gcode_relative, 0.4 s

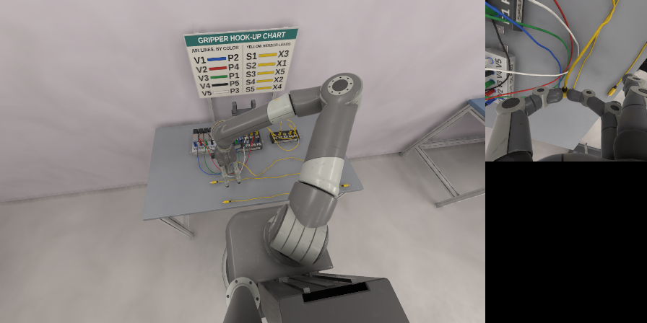R 469 168 971, 6 6 -100, -96 -26 -7, 5, tips 0 -17 158, 30 107 170, 0 11 161, -30 102 173. Base. Camera 7 146 1762, 51 -8 -86, -15 -99 0

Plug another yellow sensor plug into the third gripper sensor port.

G91 G1 X71.2 Y-43.9 Z9.8 A-14.0 B-4.8 C7.1 S0.0
M100 (thumb) 0.0 1.9 -0.9
M100 (index) 0.0 -6.1 3.2
M100 (middle) 0.0 -2.1 -2.8
M100 (ring) 0.0 -2.1 1.2
